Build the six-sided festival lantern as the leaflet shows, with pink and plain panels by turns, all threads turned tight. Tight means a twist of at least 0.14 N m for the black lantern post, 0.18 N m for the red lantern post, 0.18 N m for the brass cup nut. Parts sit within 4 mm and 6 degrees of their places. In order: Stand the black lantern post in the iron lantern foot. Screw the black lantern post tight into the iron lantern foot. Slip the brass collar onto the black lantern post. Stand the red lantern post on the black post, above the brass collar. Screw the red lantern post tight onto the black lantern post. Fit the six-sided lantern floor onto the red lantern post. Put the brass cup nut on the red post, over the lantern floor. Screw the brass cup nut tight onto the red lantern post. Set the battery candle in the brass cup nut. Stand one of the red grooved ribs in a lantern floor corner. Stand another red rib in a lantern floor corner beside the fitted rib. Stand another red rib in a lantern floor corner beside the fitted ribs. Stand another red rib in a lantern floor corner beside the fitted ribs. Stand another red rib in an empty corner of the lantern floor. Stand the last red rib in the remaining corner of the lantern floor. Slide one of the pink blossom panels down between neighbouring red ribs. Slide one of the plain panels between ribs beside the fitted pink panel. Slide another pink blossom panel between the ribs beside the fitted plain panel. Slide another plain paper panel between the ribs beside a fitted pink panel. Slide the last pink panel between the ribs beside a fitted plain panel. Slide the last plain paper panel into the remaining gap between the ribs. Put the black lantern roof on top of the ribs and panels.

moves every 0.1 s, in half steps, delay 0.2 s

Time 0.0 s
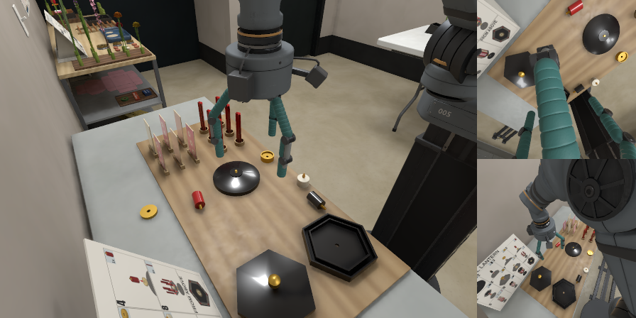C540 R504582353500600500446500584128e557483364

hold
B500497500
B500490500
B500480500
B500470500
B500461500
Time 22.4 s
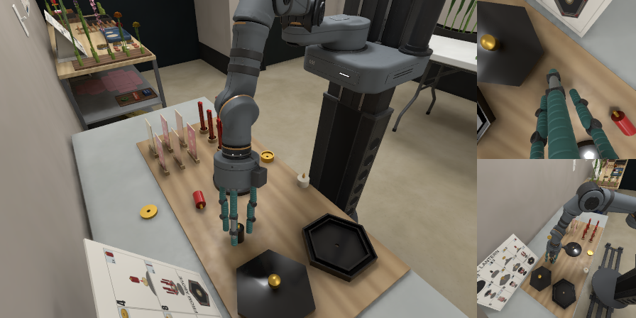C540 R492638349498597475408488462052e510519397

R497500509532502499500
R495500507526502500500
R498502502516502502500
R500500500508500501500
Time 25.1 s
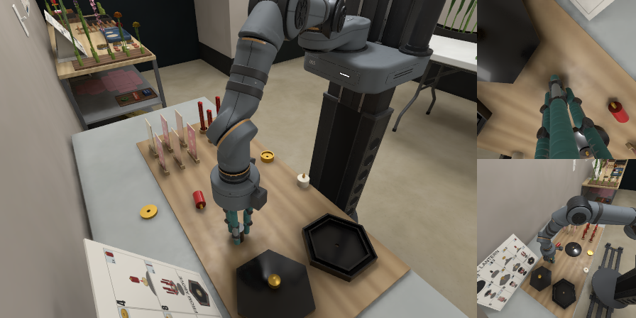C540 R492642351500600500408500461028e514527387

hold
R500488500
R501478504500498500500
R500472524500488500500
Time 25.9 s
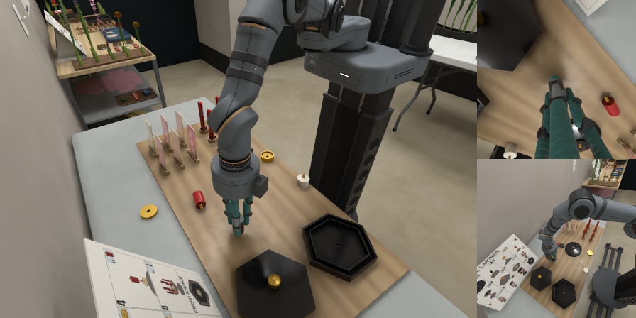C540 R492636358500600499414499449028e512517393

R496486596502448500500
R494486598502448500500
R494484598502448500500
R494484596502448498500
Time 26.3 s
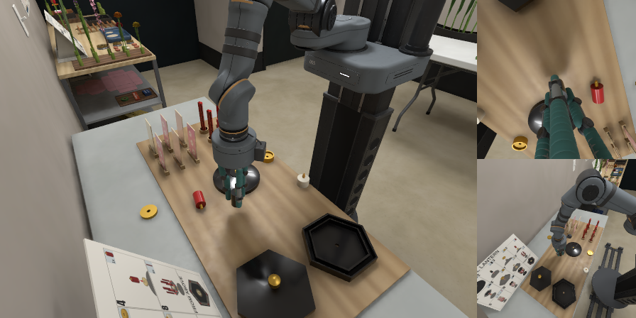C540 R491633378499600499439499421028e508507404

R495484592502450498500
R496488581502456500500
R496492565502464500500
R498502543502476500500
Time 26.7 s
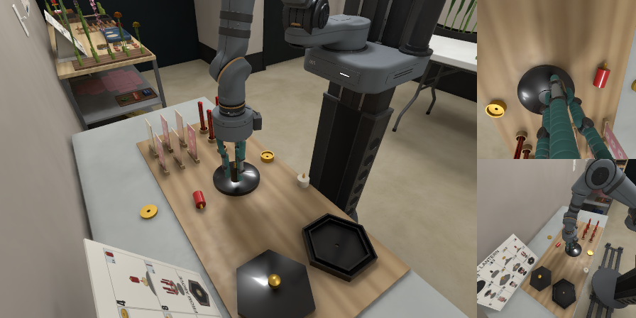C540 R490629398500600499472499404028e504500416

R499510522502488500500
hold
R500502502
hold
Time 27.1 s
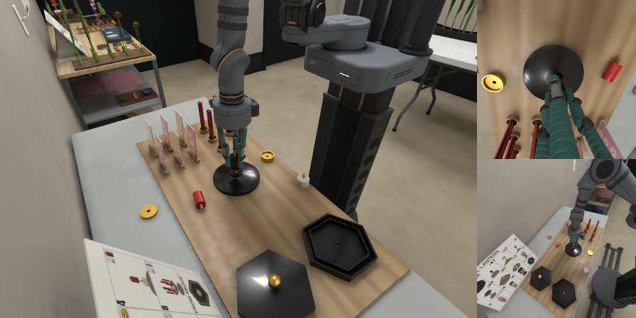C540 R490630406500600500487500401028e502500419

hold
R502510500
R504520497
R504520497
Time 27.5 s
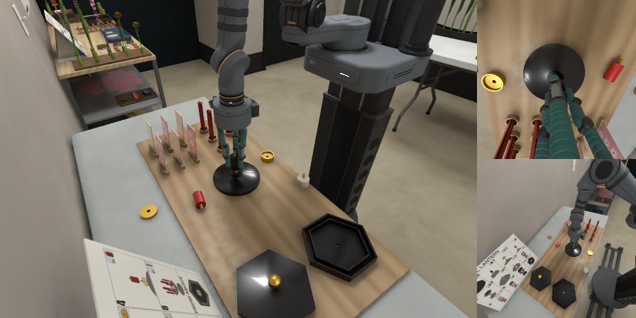C540 R490630406500600500487500401028e502501419

R500514500500506500500
R500508500500544500500
R500506502500588498500
R500506502500610498500
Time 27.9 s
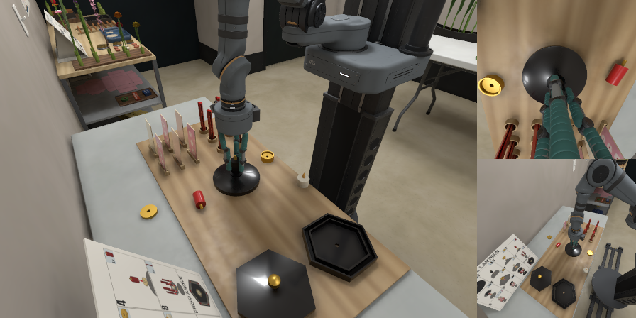C540 R490633406500600500482500402028e501503417

R500506502500614498500
R500506500500614498500
R500506500500614498500
R498506500500614498500
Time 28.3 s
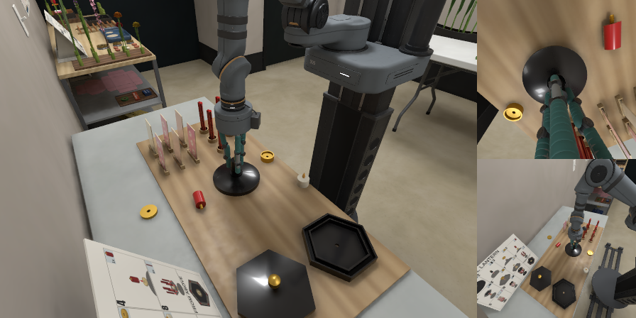C540 R490633406500600500418500443028e500502415

R498506500500614498500
R498506500500614498500
R498506500500614498500
R498506500500614498500
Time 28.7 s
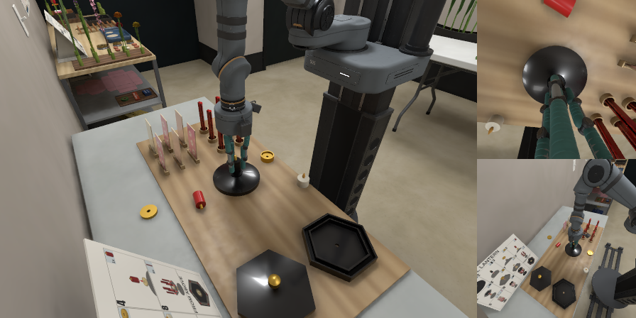C540 R490634406500600500403500523028e500502414

R498506500502614498500
R498506500502614498500
R498506500502614498500
R498506500502614500500
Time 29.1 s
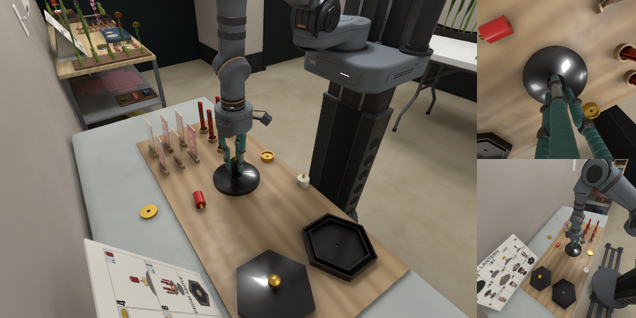C540 R490634406500600499451500587028e500502413

R498506500500614500500
R498506500500614498500
R498506500500612498500
R498506500500614498500
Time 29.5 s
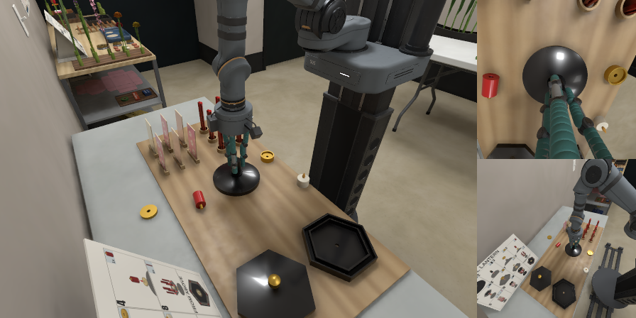C540 R491634406500600500532500595028e501502413

R498506500502614498500
R498506500502614498500
R498506502500614500500
R498506502500614500500
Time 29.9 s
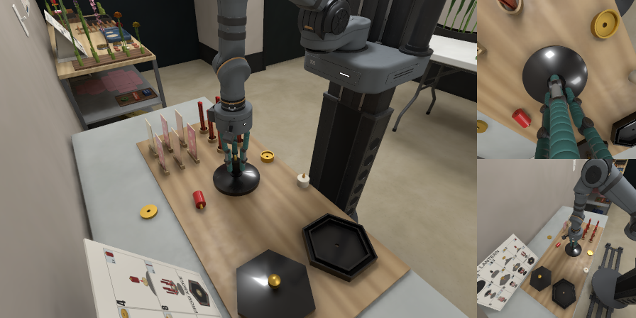C540 R490634406500600500587500550028e501502413

R498506502500606498500
R498506502500568500500
R498506500500526500500
hold
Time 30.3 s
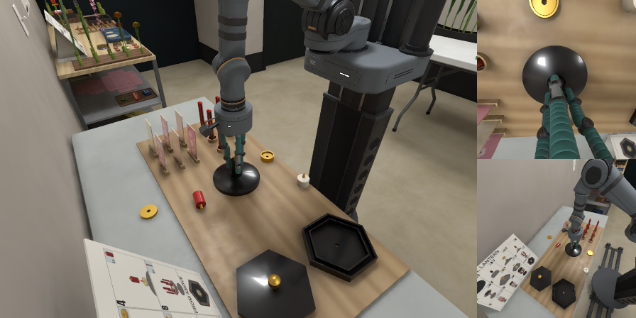C540 R490634406500600500594500465028e502503413

hold
R498506502500502500510
R498506502500502500508
hold
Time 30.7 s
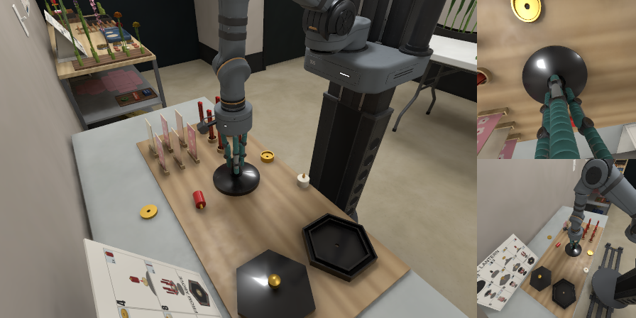C540 R490634406500600500592500461028e502503413

hold
R500498500500492500500
R500498498500456500500
R500500498500418500500
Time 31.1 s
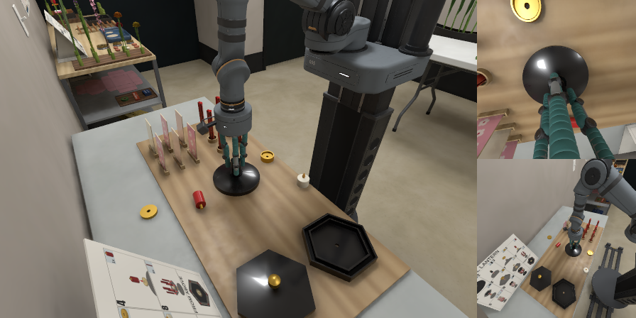C540 R490634406500600500592500461036e502503413

R500500500500400500500
R500500502500398500500
R500500500500396500500
R500500500500396500500
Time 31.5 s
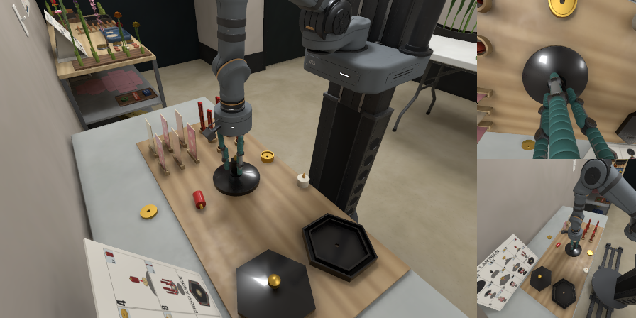C540 R490634406500600500598500519036e501503413

R500500500500398500500
R500500500500398500500
R500500500500398500500
R500500500500396500500
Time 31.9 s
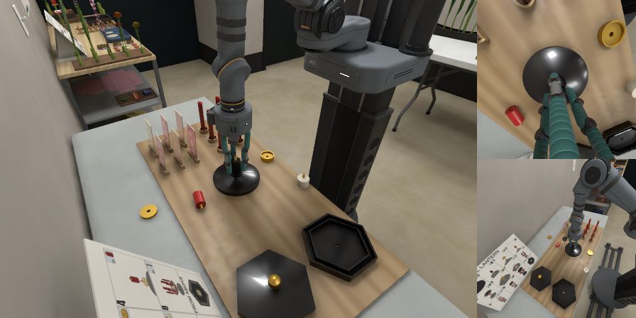C540 R490634406500600500557500582036e500503413

R500500500500396498500
R502502502500398498500
R500502502500398498500
R500500500500396500500
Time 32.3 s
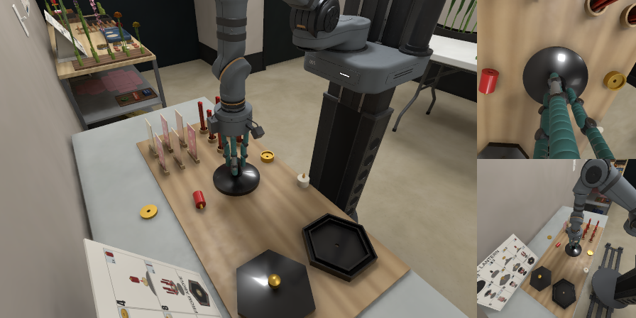C540 R490634406500600500484500599036e500503413

R500500500500396500500
R502500500500396500500
R500500500500398498500
R500500500500398498500
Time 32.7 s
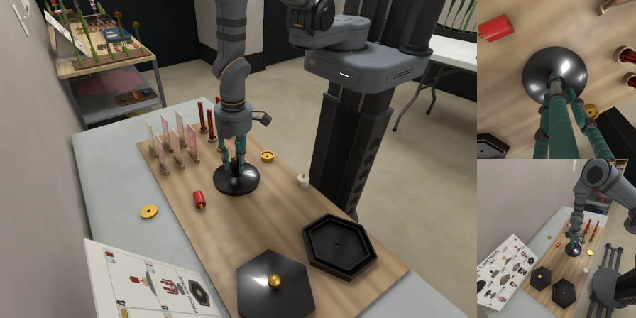C540 R490634406499600500420499559036e500503414

R500500500500396498500
R500500500500396500500
R500500500500396500500
R500500500500396500500
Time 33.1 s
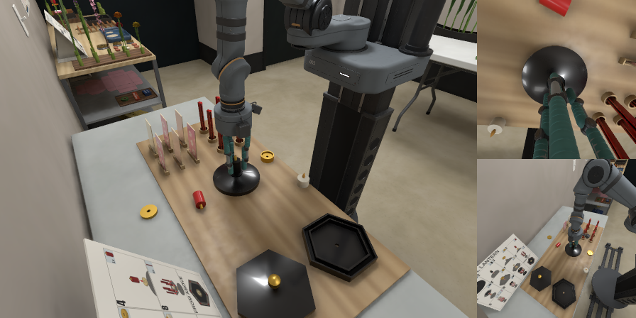C540 R490634406500600500400500497036e500503415

R500500500500396500500
R500500500500396500500
R500500500500396500500
R500500500500404500500
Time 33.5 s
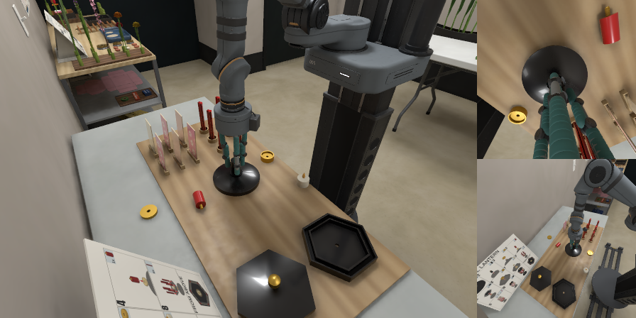C540 R490634406500600500438500421036e500503416

R500500500500440500500
R500500500500478500500
hold
hold
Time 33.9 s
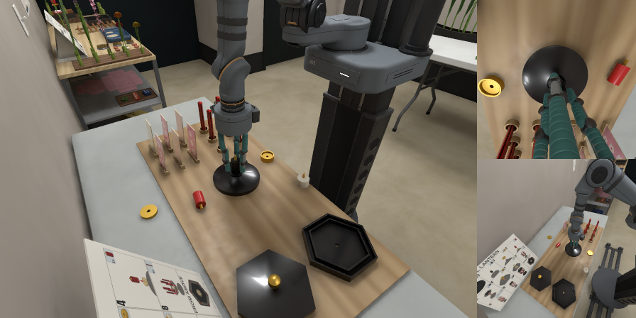C540 R490634406500600500489500401036e500503417

R500500500500502500486
hold
R500500498500500500500
R500500500
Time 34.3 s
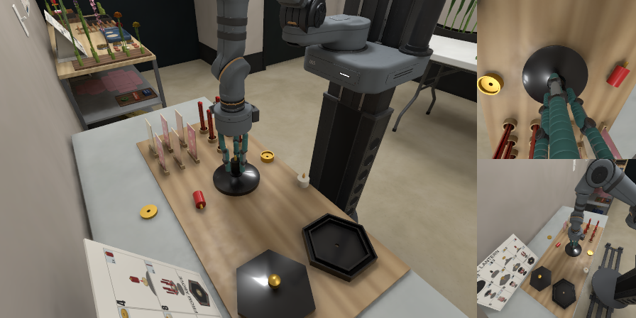C540 R490634406500600500489500401030e501503417

hold
hold
R500500500500508500490
R500500500500546500500
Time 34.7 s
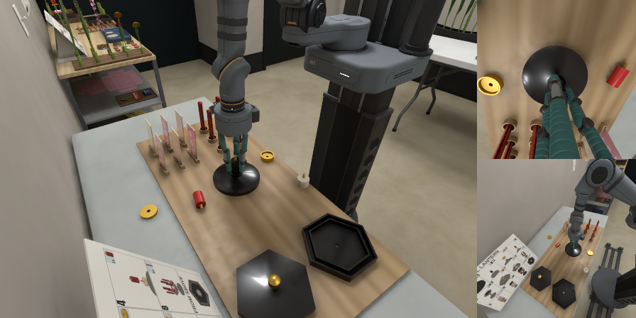C540 R490634406500600500489500401029e501503417

R500500500500586500500
R500500500500608500500
R498500500500612500500
R498500500500612500500
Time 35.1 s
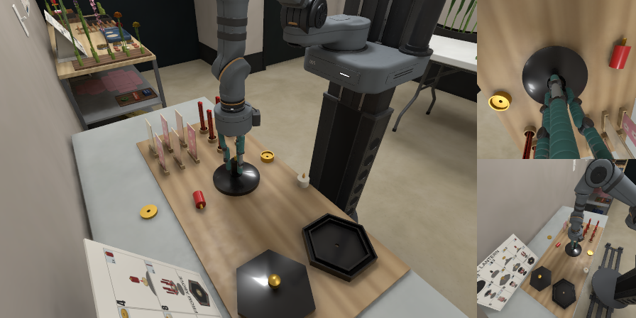C540 R490634406500600500440500420028e500503416

R498500500500612500500
R498500500500612500500
R498500500500612500500
R498500500500610500500
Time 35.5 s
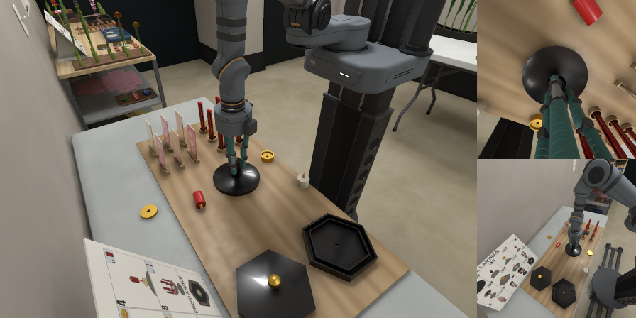C540 R490634406500600500400500491028e500503415

R498500502500610500500
R498500502500612500500
R498500502500614500500
R498500502500612500500
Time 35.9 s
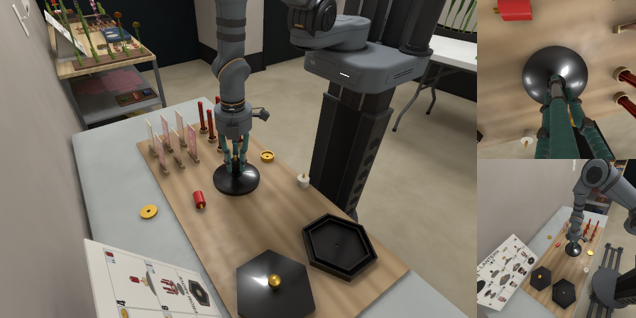C540 R490634406500600500425500567028e500503414

R498500502500612500500
R498500502500612500500
R498500502500612500500
R498500502502612500500
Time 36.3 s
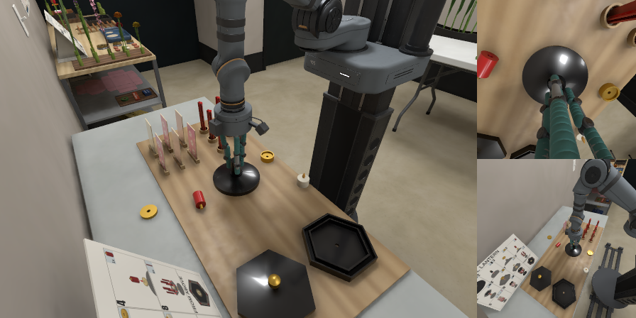C540 R490634406500600499499501600028e500503413

R498500502502612500500
R498500500502612500500
R498500500502612500500
R498500500502612500500
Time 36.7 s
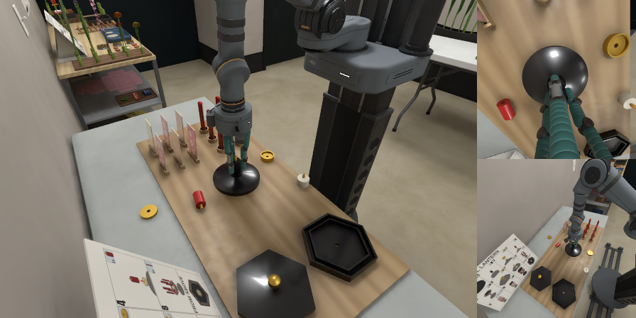C540 R490634406500600499573501568028e500503413

R498500500502612500500
R498500500500612500500
R498500500500612500500
R498500500500612498500
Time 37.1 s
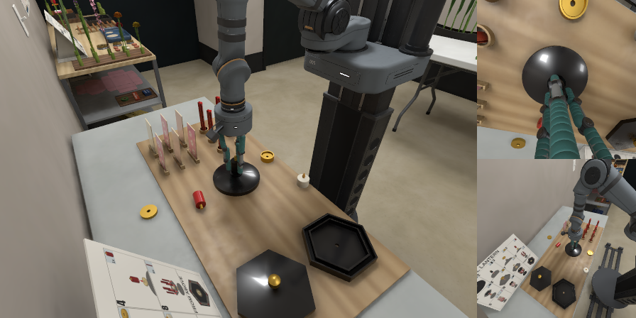C540 R490634406500600499600500492028e501503413

R498500500500604498500e514502502
R498500500500566498500
R498500500500526500500
hold
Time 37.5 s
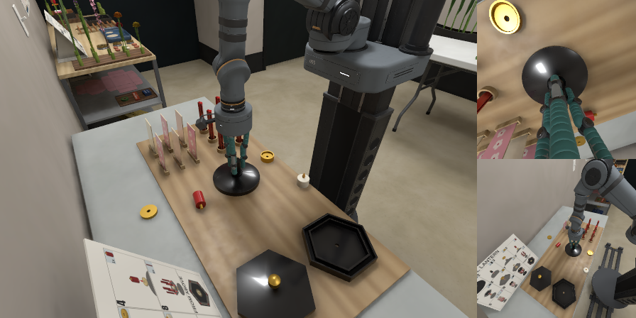C540 R490634406500600500572500431028e503504413

hold
R498500500500500500510
R498500500500500500507
hold
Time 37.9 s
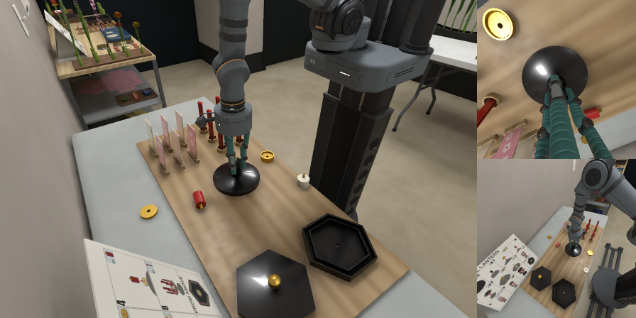C540 R490634406500600500570500429029e504504413

hold
R502500500500492500500
R502500500500454500500
R500500502500412500500
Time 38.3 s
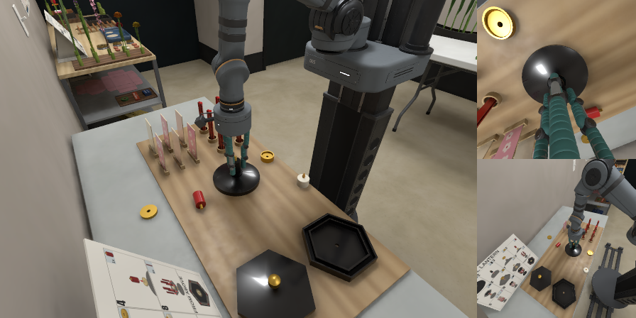C540 R490634406500600500572500430035e504504413

R500500500500394500500
R500500500500390500500
R500500500500390500500
R500500500500390500500
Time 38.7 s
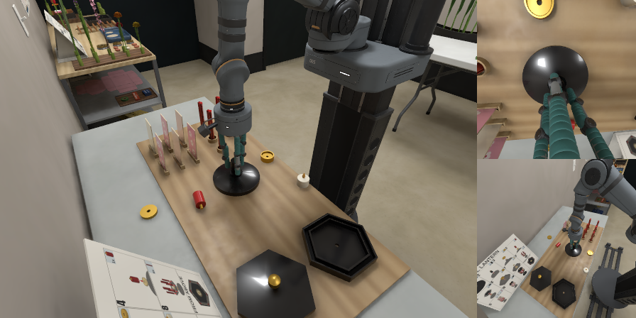C540 R490634406500600500600500494035e502503413

R500500500500390500500
R500500500500390500500
R500500500500390500500
R500500500500392500500
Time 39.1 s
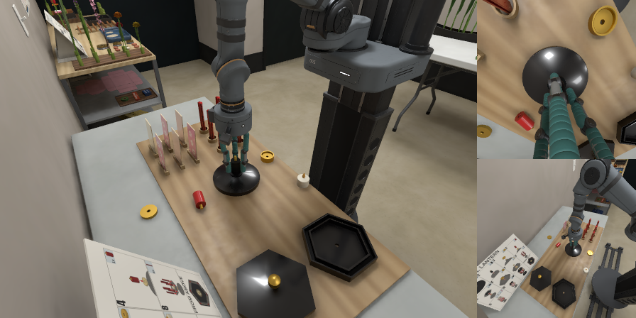C540 R490635406500600500572500570035e501503412

R500500500500390500500
R500500500500390500500
R500500500500390500500
R500500500500392498500
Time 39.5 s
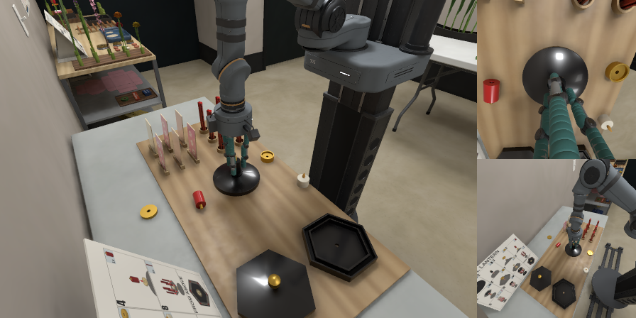C540 R490634406499600501498499600035e500503412

R500500500500392498500e495500509
R500500500500390498500
R501502504500390498500
R502502502500390500500
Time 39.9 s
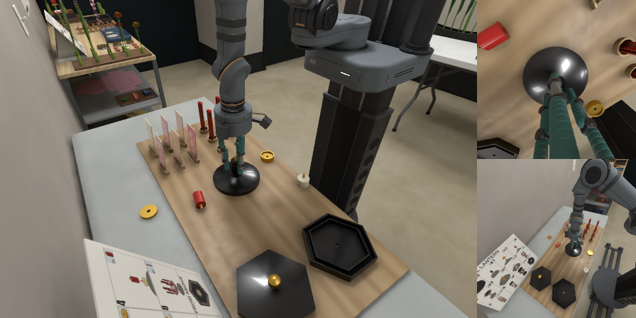C540 R490634406500600500426499567035e500503413

R502500500500390500500e501502510
R502500500500390498500
R500500502500390498500
R500500498500390500500
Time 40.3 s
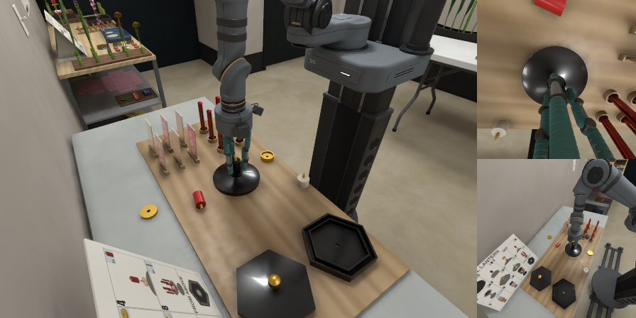C540 R490634406500600500400500492035e500503415

R500500498500390500500
R500500500500390500500
R500500502500390500500
R500500500500398500500
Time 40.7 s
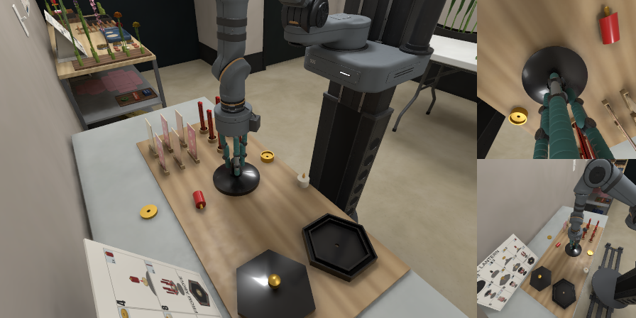C540 R490634406500600500438500422035e500503416

R500500500500436500500
R500500500500476500500
R500500500
hold
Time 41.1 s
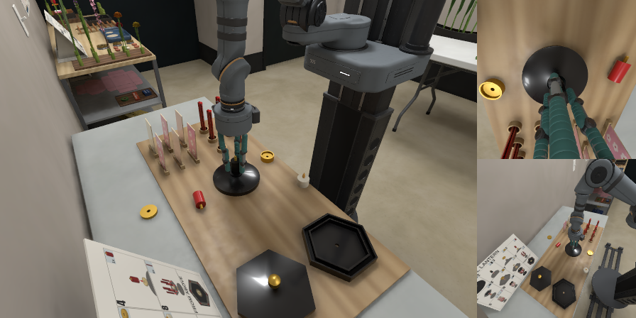C540 R490634406500600500483500402035e500503417

R500500500500500500487
R500500500
hold
hold
hold
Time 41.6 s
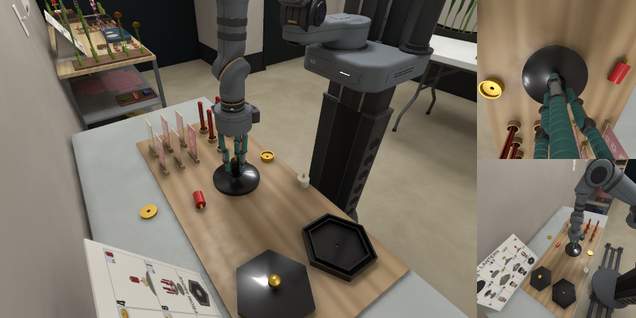C540 R490634406500600500483500401032e500503417

hold
hold
R500500500500500500490
R500500500500508500500
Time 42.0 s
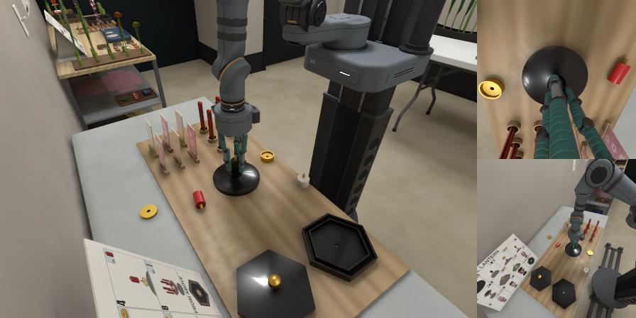C540 R490634406500600500483500402029e500503417

R500500500500546500500
R500500500500588500500
R500500500500608500500
R500500500500612500500
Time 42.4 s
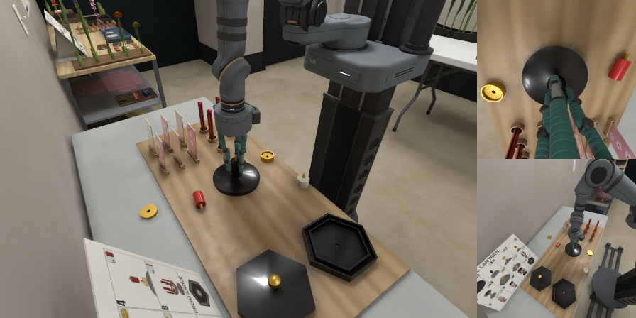C540 R490634406500600500460500408028e500503416

R498500500500612500500
R498500500500612500500
R498500500500612500500
R498500500500610500500
